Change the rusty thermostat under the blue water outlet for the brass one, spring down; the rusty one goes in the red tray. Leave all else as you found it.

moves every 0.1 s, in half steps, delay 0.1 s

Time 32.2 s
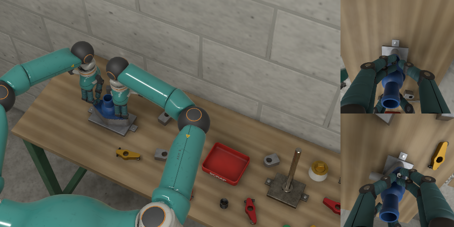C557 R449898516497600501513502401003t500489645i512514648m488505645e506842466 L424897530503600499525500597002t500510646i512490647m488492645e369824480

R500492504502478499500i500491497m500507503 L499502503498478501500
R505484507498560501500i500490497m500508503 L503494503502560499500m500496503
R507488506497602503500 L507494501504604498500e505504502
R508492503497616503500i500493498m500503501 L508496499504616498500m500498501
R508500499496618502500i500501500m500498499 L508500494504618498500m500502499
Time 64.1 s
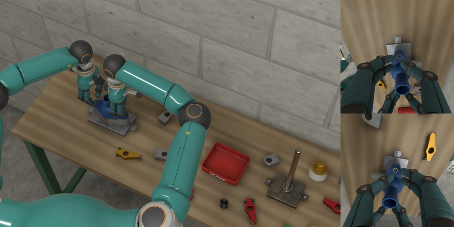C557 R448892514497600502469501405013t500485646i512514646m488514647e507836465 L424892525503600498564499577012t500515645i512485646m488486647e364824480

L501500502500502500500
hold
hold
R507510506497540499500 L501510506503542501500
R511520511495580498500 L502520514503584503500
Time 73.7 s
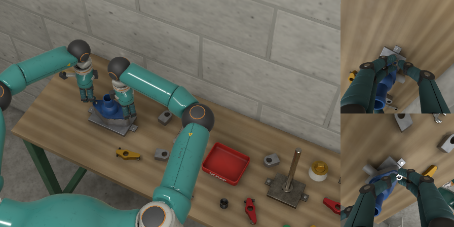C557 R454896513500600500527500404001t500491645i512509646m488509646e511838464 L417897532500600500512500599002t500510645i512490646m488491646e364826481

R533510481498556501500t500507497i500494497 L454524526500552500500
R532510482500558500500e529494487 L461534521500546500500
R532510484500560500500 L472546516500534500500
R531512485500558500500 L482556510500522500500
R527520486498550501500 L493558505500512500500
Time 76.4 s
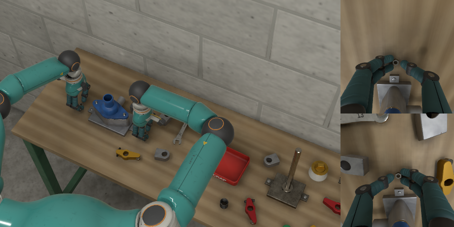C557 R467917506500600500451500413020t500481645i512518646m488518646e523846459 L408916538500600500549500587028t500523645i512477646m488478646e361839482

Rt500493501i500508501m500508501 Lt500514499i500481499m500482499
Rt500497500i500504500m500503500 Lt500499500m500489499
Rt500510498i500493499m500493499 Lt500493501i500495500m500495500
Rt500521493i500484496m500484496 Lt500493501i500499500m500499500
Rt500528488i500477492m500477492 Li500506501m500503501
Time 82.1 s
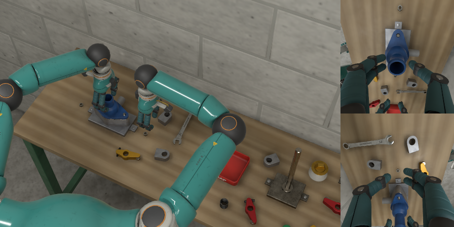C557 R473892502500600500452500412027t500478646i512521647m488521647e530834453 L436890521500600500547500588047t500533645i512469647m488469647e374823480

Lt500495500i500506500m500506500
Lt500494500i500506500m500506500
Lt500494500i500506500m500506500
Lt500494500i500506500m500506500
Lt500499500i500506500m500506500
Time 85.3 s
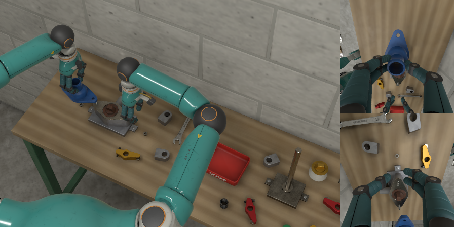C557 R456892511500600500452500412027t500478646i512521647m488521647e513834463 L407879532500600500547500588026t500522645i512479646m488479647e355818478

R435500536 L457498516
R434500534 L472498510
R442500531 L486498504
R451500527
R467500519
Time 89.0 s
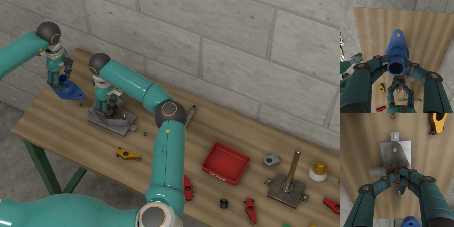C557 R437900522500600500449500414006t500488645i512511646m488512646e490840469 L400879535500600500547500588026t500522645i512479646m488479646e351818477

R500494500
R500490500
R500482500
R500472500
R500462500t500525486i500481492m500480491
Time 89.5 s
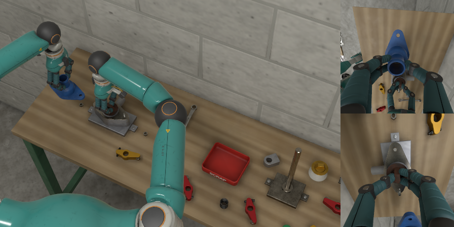C557 R437896522500600500449500414006t500488645i512511646m488512646e490838469 L400879535500600500547500588026t500522645i512479646m488479646e351818477

R502458499t500526485i500480491m500479490
R502458499
R500464500
R500476500
R500486500
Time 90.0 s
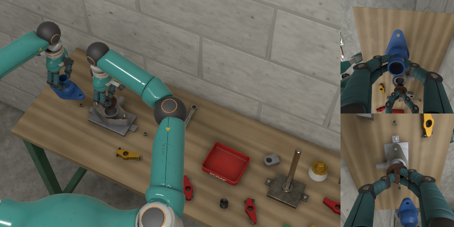C557 R437887521500600500449500414006t500488645i512511646m488512646e490833469 L400879535500600500547500588026t500522645i512479646m488479646e351818477

hold
hold
hold
R510502493500506500500
R525504487500514500500
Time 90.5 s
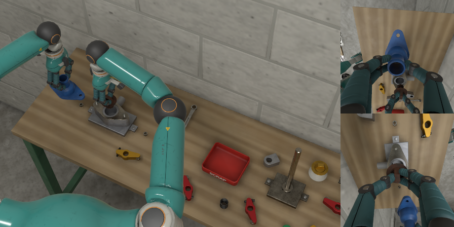C557 R438886521500600500448500415006t500488645i512511646m488512646e491833469 L400879535500600500547500588026t500522645i512479646m488479646e351818477

R542506482500524500500e553494491
R554506475500536500500
R564504471500550500500
R565502470498560501500
R562500472498568501500
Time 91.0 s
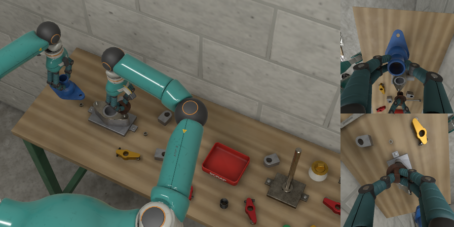C557 R453887514500600500419500441006t500488645i512511646m488512646e508832465 L400879535500600500547500588026t500522645i512479646m488479646e351818477

R554498475500572500500e555490477
R551498476500574500500e552486474
R551496476498574501500e549486473
R553496475498576501500
R552496478498576501500
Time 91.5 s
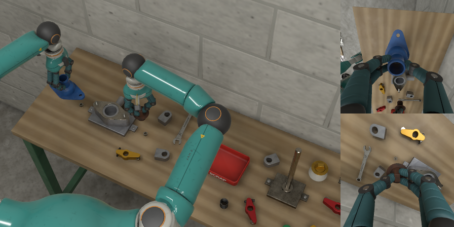C557 R467887507500600500400500507006t500488645i512511646m488512646e523829457 L400879535500600500547500588026t500522645i512480646m488479646e351818477

R552494478500574500500
R551494476500574500500
R551496476498576501500
R551496476498574501500e536486467
R545496479499566498500
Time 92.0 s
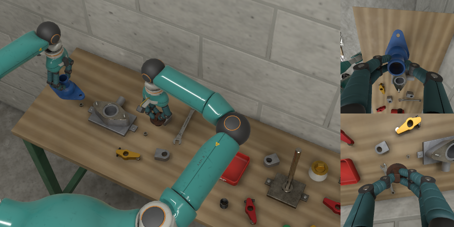C557 R481886501500600500429500570006t500488645i512511646m488512646e534827449 L400879535500600500547500588026t500522645i512480646m488479646e351818477

R537496484500556500500
R528498488500540500500
R518498492500526500500
hold
hold
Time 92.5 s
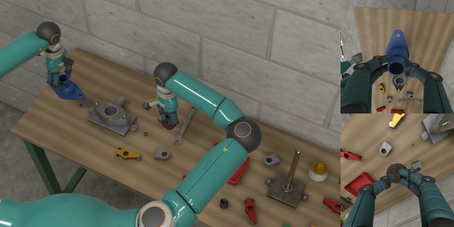C557 R488885498500600500456500590006t500488645i512511646m488512646e539826444 L400879535500600500547500588026t500522645i512480646m488479646e351818477

R500500500500500500500
hold
hold
B499497500
B497492500
B494486500
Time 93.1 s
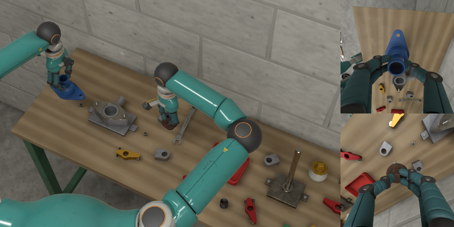C557 R489885498500600500456500590006t500488645i512511646m488512646e541826443 L401879534500600500547500588026t500522645i512480646m488479646e352818477

R503498497 B492481500
B490476500
B488472501
B487469501
R502500499 B486467500
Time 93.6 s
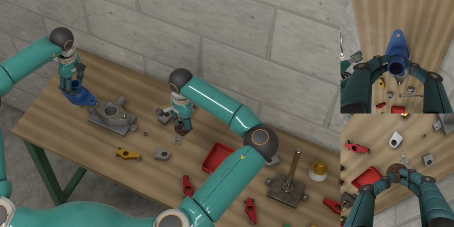C557 R502885490500600500456500590006t500488645i512511646m488512646e553826436 L413879527500600500547500588026t500522645i512480646m488479646e365818469

B486465500
B485465501
B485465501
B486466500
B487468500
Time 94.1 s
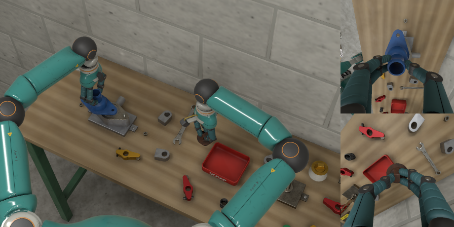C557 R520885480500600500455500590006t500488645i512511646m488512646e571826426 L432879516500600500547500588026t500522645i512480646m488479646e383818459

B488471500
Ri500481492m500478489 B490475501
B492480501
B493485500
B495490500
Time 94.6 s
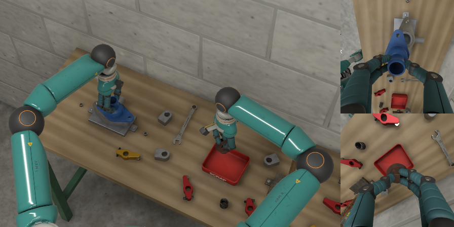C557 R532885474500600500455500589006t500488645i512511646m488512646e583826420 L444879510500600500547500588026t500522645i512480646m488479646e395818453

hold
hold
hold
hold
hold
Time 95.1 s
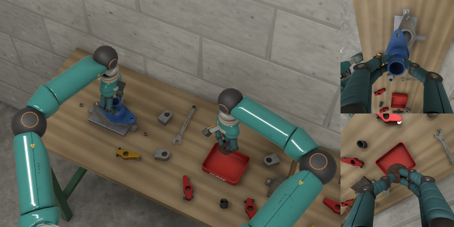C557 R533885473500600500455500589006t500488645i512511646m488512646e584826419 L444879510500600500547500588026t500522645i512480646m488479646e396818452

R502506499500508500500
R500514500500520500500
R499526498500534500500
R501534497500546500500
R503538497500550500500
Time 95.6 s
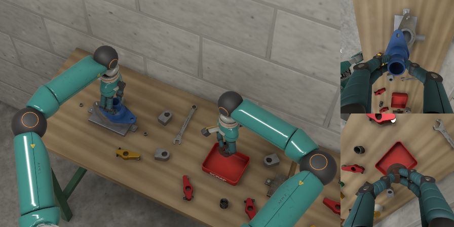C557 R533890473500600500478500598006t500488645i512511646m488512646e585828419 L444879509500600500547500588026t500522645i512480646m488479646e396818452

R502536499500550500500
R500528500500538500500
R500518500500524500500
R502508499500512500500
hold
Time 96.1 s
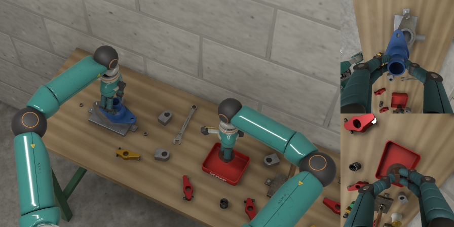C557 R533897473500600500508500600006t500488645i512511646m488512646e585831420 L444879509500600500547500588026t500522645i512480646m488479646e396818452

hold
hold
R499506498
R499512498
R500522500e497502503
R500528500
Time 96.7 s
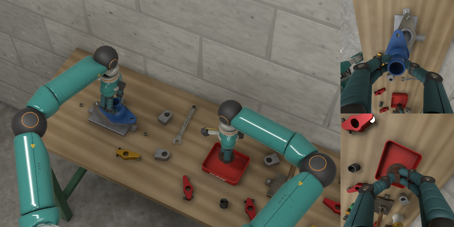C557 R533900473500600500508500600006t500488645i512511646m488512646e585831420 L444879509500600500547500588026t500522645i512480646m488479646e396818452

R500528500
R499528498
R500522500
R500516500
R500508500
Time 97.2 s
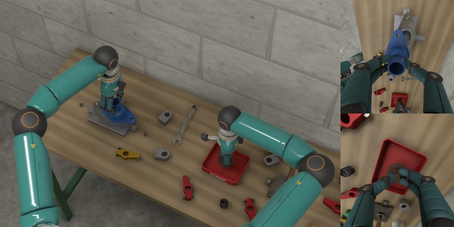C557 R534907473500600500508500600006t500488645i512511646m488512646e585834421 L444879509500600500547500588026t500522645i512480646m488479646e396818452

R500504500
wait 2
Rt500514493i500490496m500488495
Rt500501500i500499500m500499500
Rt500498500i500501500m500501500
Rt500498500i500503500m500503500
Rt500497500i500504500m500504500
Rt500493500i500508500m500508500
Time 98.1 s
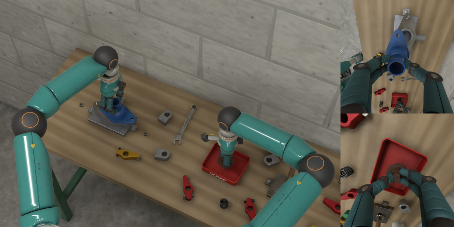C557 R534907473500600500508500600012t500485645i512514646m488514646e585835421 L444879509500600500547500588026t500522645i512480646m488479646e396818452

Rt500493500i500509500m500509500 Lt500475490i500522491m500524489
Ri500508500m500508500
Ri500503500m500502500
hold
Ri500499500 Lt500473489m500523490
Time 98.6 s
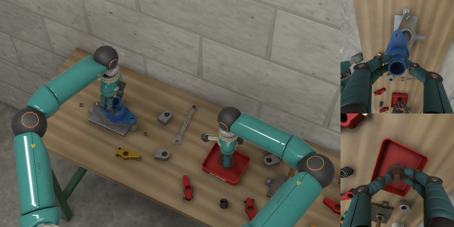C557 R534907473500600500508500600027t500478645i512522646m488522646e585835421 L444879509500600500547500588026t500523645i512480646m488480646e396818452

hold
R500496500
R500490500
R503476501
R510460502500502500500
R524444505500506500500
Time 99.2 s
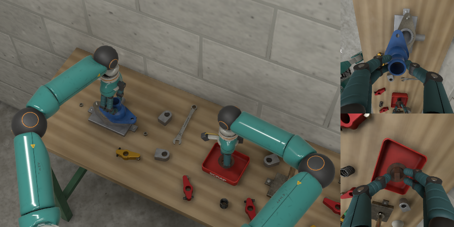C557 R534903473500600500508500600027t500478645i512522646m488522646e585833420 L444879509500600500547500588026t500523645i512480646m488480646e396818452

R539430505500508500500
R554426510500508500500
R571432513500508500500e520470470
R587444515500508500500e521478467
R598460517e520488470
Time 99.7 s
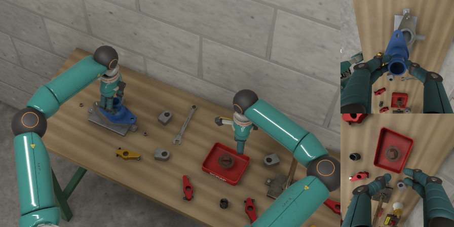C557 R548885476500600500516500599027t500478645i512522646m488522646e590825412 L444879509500600500547500588026t500523645i512480646m488480646e396818452

R607474516e520494470
R609482510e519498472
R608490498e521500467
R605496481e525502461
R601504468e527500452
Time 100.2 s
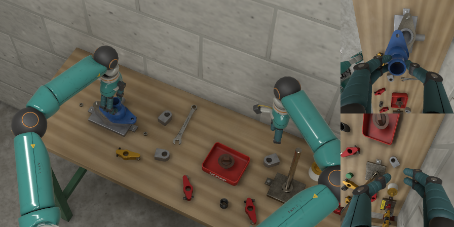C557 R577879477499600500517500599027t500478645i512522646m488522646e596825403 L444879509500600500547500588026t500523645i512480646m488480646e396819452

R598514459
R587528454
R576540459
R563546464
R549548473
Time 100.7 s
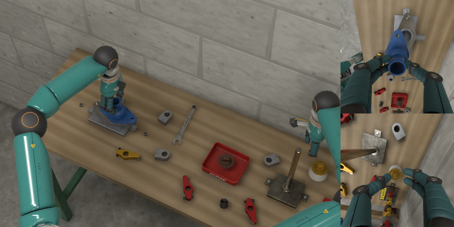C557 R601886466499600500517500599027t500478645i512522646m488522646e602827390 L444879509500600500547500588026t500523645i512480646m488480646e396818452

R533540481
R521528489
R512516493
hold
hold
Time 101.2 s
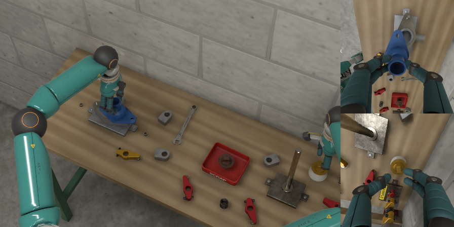C557 R608894462500600500517500599027t500478645i512522646m488522646e604828387 L444879509500600500547500588026t500523645i512480646m488480646e396818452

hold
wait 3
R501506502
R499514503500498500500
R500522504500496500500
R501528506500494500500 Lt500472488m500522491
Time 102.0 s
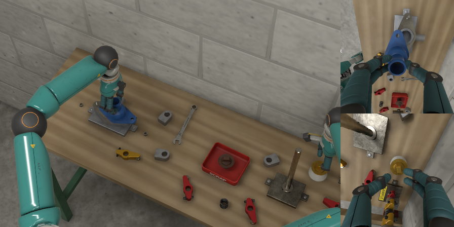C557 R608896462500600500516500599027t500478645i512522646m488522646e603829388 L444879509500600500547500588026t500523645i512480646m488480646e396818452

R500532504500494500500
R499532503500494500500
R499526503
R500520500
R500512500
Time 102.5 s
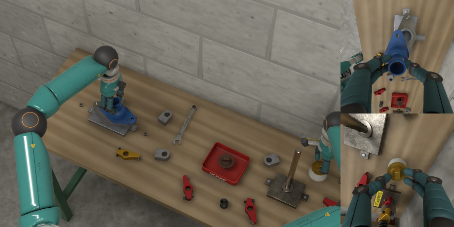C557 R608904463500600500511500599027t500478645i512522646m488522646e603831390 L444879509500600500547500588026t500523645i512480646m488480646e396818452

R500508500
hold
hold
hold
Rt500505500i500496500m500496500
hold
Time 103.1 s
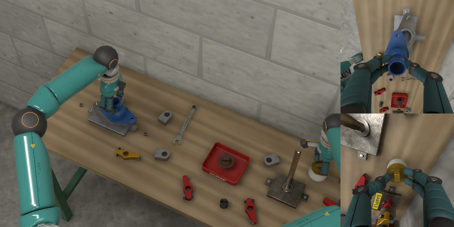C557 R608905463500600500511500599025t500479645i512521646m488521646e603832390 L444879509500600500547500588026t500523645i512480646m488480646e396818452

Rt500505500i500496500
Rt500505500i500496500m500496500
Rt500505500i500496500
Rt500505500i500496500m500496500
Rt500505500i500496500m500496500
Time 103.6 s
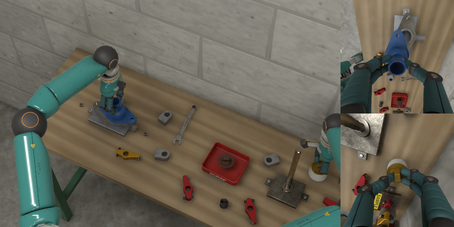C557 R608905463500600500511500599011t500487646i512515646m488515646e603832390 L444879509500600500547500588026t500523645i512480646m488480646e396818452

Rt500501500i500496501
Rt500505498i500497499m500498499
Rt500516492i500489495m500490496
Rt500525486i500482491m500483492
Rt500527484i500480490m500480491
Ri500479490m500479491
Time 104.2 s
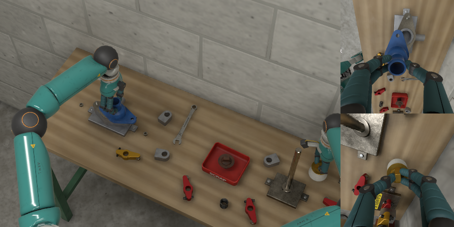C557 R608905463500600500511500599006t500490645i512513646m488514646e603832390 L444879509500600500547500588026t500523645i512480646m488480646e396818452

hold
R500498500
hold
R500496500
R500494500
R500490500
R500482500
